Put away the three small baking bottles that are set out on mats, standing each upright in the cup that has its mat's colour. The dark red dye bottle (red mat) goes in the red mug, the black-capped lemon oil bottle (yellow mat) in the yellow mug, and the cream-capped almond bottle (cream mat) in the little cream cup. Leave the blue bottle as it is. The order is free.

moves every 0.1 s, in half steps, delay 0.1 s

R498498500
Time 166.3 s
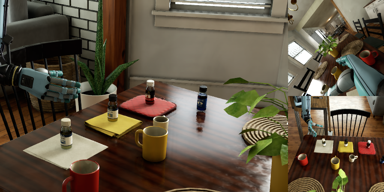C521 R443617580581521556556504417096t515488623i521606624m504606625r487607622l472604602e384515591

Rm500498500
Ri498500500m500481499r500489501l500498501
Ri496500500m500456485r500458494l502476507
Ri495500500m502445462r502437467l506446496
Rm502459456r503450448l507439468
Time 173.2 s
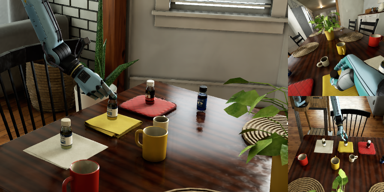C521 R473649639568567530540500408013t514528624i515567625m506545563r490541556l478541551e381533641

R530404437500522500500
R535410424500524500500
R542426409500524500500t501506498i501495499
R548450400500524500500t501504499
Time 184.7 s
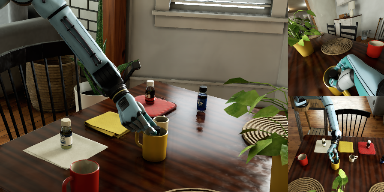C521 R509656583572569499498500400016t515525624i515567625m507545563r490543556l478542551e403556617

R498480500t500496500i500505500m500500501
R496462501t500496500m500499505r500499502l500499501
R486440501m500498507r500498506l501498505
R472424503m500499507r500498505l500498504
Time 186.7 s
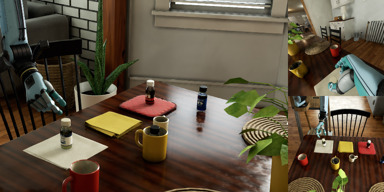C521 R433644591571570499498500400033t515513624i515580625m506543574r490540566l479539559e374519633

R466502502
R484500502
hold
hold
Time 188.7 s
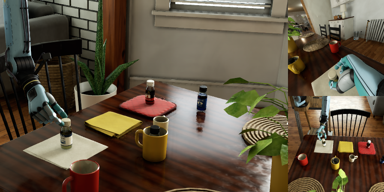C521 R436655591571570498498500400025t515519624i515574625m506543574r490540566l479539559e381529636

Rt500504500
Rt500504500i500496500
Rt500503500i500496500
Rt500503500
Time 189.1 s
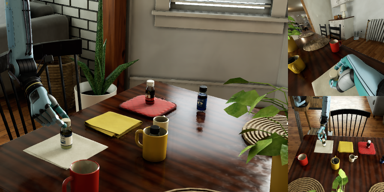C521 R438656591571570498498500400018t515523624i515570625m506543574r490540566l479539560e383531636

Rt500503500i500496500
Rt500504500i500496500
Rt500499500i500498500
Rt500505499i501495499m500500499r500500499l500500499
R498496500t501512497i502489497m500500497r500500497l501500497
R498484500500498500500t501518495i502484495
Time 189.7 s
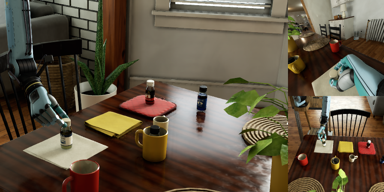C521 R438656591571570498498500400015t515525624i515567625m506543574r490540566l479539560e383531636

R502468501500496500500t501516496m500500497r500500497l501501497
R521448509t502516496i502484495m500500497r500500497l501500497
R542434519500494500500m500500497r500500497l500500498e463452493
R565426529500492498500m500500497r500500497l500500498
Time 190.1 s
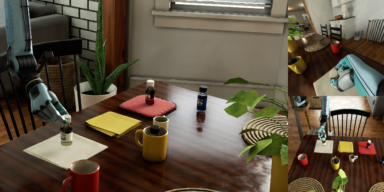C521 R439652592571571499499500400013t515527624i515566625m506543570r490540562l479540556e380527635

R578426534500492500500m500500497r500500497l500500498
R592438539500492500500
R599452544500492500500m500500497r500501498l500501498
R604470547500490498500
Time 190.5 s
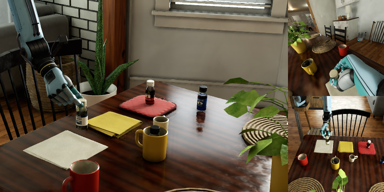C521 R452640598571571503504500400013t515527624i516566625m506543566r490540559l479539553e375519633

R608484546500492498500
R608494546502492500500m500501498r499501499l500501499
R608496548502492500500e534544504
R608496548500490500500
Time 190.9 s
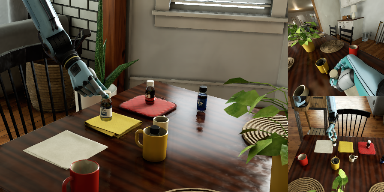C521 R472636606571571506509500400013t515527624i516566625m506544564r490541557l478541552e378523633

R608496548500490498500r500501499l500501499
R604496545500492498500
R592496541500492498500
R572496532
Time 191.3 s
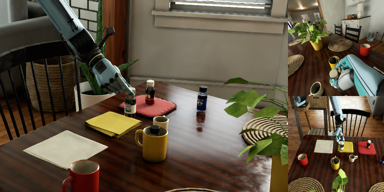C521 R491636615570570510514500401013t515527624i516566625m506544563r490542556l478542551e385532633

R551496523502496500500
R526498512
R509496504
R500498500
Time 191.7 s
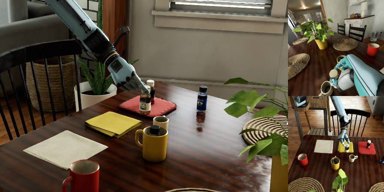C521 R502636620570570512517500401013t515527624i516566625m506544563r490542556l478542551e390538630

hold
hold
R512498507
R530500513
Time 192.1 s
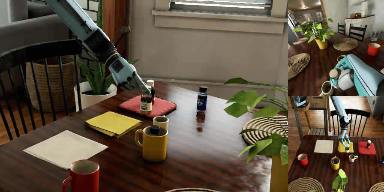C521 R503636620570570512517500401013t515527624i516566625m506544563r490542556l478542551e390538630

R551504523
R562506526
R556514526
R542522519t503516495m500501500r500501499e523554503
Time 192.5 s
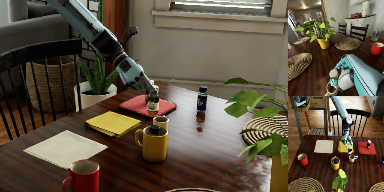C521 R511637623570570512517500401013t515527624i516566625m506544563r490542556l478542551e395544628

R521528511
R507532504500498498500
R500538500
R498542499
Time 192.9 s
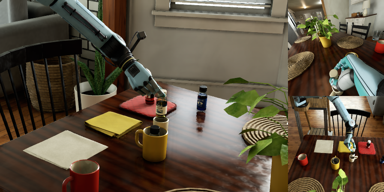C521 R516643626570570512517500402014t516527624i516566625m506545563r490543555l478542551e399554629

R498550500
R496550501
R496546501
R498532500
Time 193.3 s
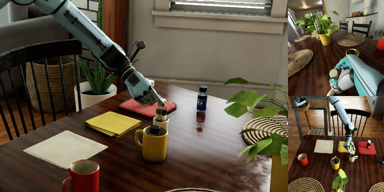C521 R516652626570570513518500402014t516527624i516566625m506545563r490543555l478542551e400559630

R498518499
hold
hold
hold
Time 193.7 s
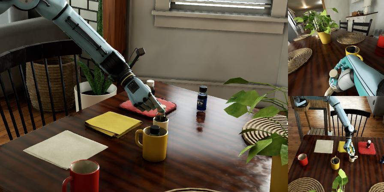C521 R516656626570570513518500402014t516527624i516566625m506545563r490543555l478542551e401563631

R498496500
hold
Rt501508498i501492498
R498498500t501500500i500499500
Rt500499500i500501500
hold
R498496499t500499500i500501500
R498494499i500501500
R498486499t500497500i500504500
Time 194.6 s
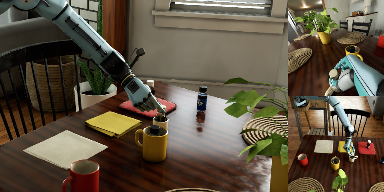C521 R516656626570570513518500402017t516525624i516568625m506545563r490543555l478542551e401563631

R498472499500498500500i500503500
R497450503500494500500m500500501r500500501l500500501
R495428512500492500500i500501500m500499505r500498504l500498503e480442501
R487420532500488500500t500497500i500504500m500498507r500499503l501497504
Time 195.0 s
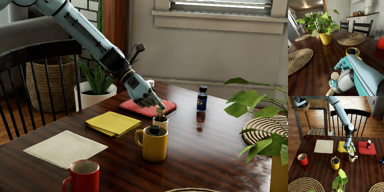C521 R516651626570570514520500402021t516522624i516571625m506545563r490543556l478542551e400559630

R478428561500486500500t499493500i499507500m500498508r500498506l500499503
R468450588500484498500t499492500i499508500m500500506r500499504l501498503
R464476606500484498500i500505500m500500504l501498503
R460498615500484498500r500500502l501499503
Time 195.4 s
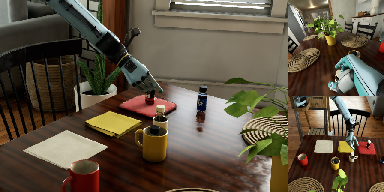C521 R512640641569570521530500404032t515515624i515579625m506544573r490540562l479538556e394548635

R461506617502484500500r500500502e472502552
R459508619502484500500r500500502
R461508619502484500500r500500502l500500501
R462508614500486498500r500500502l500500502
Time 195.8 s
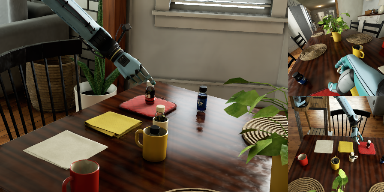C521 R506641659567569527538500407033t515514624i515580625m506543574r490540564l479539558e390548642

R463508608500486498500
R467506592500488498500
R474504570502490500500
R484502543
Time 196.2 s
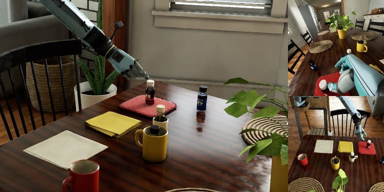C521 R499643678565569532545499411033t515514624i515580625m506543574r490540566l479539560e386551649

hold
hold
R498496500
hold
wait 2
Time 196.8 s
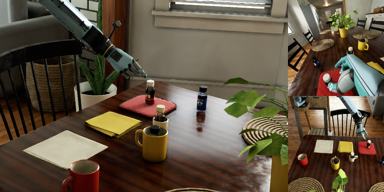C521 R498643682564569534547500412033t515514624i515580625m506543574r490540566l479539560e385552651

hold
R497496497
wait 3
R505506503t500502500i500498500
R512516507t500500501i500499500
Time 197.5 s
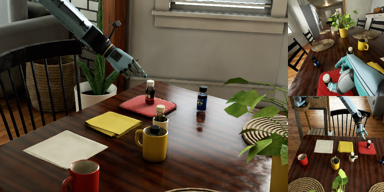C521 R498643682564569534547500412033t515514624i515580625m506543574r490540566l479539560e385552651

R526532514t500505500i500495500r500500499l500501499
R533540519t500501500i500499500r499500500l500501500
R533540519r499500500
R529534516t500506499i500494499m500500499r500500499l501500500
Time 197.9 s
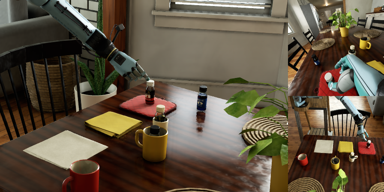C521 R502648684564569534547500411028t515517624i515576625m506543574r490540566l478539559e388559651

R524526513t500501500i500498500m500500501r501500500
R519518510t500503500i500496500
R510510506t500503501i500496501m500500501
hold
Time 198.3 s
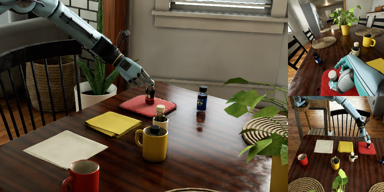C521 R507654687564569534546500411025t515519624i515574625m506543574r490540566l479539559e391570650

R500498500t500504500i500495500
Rt500505500i500493500
Rt500505500i500493500
Rt500504500i500494500
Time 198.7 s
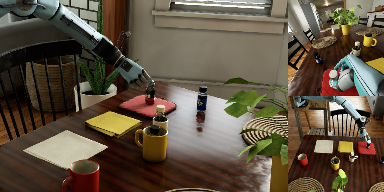C521 R508655687564569534547500412017t515524624i515568626m506543574r491540566l479539559e392571650

Rt500504499i500494498
Rt501511497i502489496m500500497r499500498l500500498
Rt501518495i502483494r500500497
R498494499m500500497l500500497
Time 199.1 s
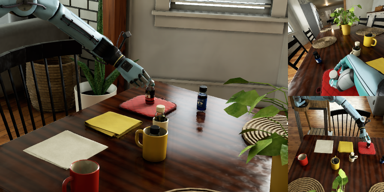C521 R508655687564569534547500412014t515524625i515564625m506543574r490540565l479539559e392571650

R496480499500502498500t501518495i502483495m500500497r500500497e494490508
R494464493500504498500t502518495m500500497r500500497l501500498e490472502
R487446470500510500500m500500497l501501498e487444497
R478438437500514500500i503482494m500500497r500500497l500501498
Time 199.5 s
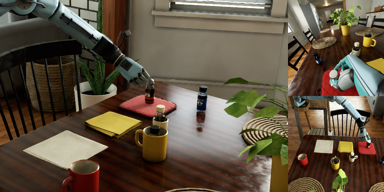C521 R508653687565569533546500411013t515526624i515564626m507543570r490540562l479539556e391570651

R470434413498518500500
R466434401498518500500m500500497r500501497l500500498
R464434396500518500500
R462436394500518500500m500500497l500501498e474408471
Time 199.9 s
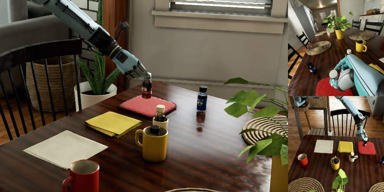C521 R504642674568569527537499407013t515526624i515564626m507544566r491540559l479540553e388554648

R461440392500520500500m500501498r499501499e474416471
R461446390500520500500e476426471
R462454386500520500500e477432466
R461464384500520500500m500501499r500501499e481442465
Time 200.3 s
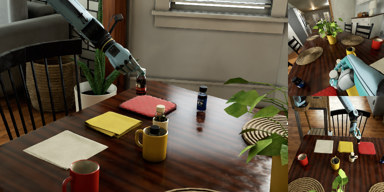C521 R497631654570568519526500403013t515526624i515564626m507544563r490542557l478541552e384538642

R458474380500520502500e484450469
R458484380498520500500
R458490380498520500500
R458496380498520500500
